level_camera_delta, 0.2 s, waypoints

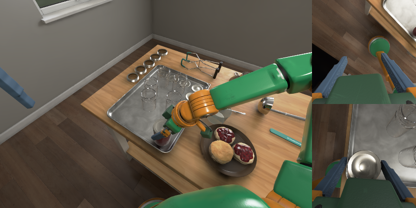R 20 437 235, -36 90 23, 55 1 83, 79. L -304 210 163, 0 100 0, 98 0 20, 80. Camera 1450, 0 78 62, 100 0 0

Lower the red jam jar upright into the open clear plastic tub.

R500500500500500501460 L500500500500500500500
